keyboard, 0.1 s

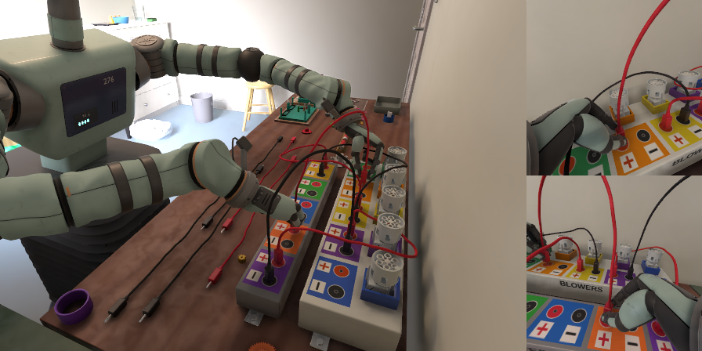R 52 368 456, 37 81 46, 78 0 -62, 2, tips 12 29 104, 13 49 105, 5 38 53. L 217 346 588, -18 81 -56, -95 0 31, 0, tips 12 -31 105, 13 -49 106, 6 -37 53. Base. Camera 437, -1 51 86, 100 1 0

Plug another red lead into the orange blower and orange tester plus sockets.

R> a1 f2 x2 thumb 0 2 0 L> f3
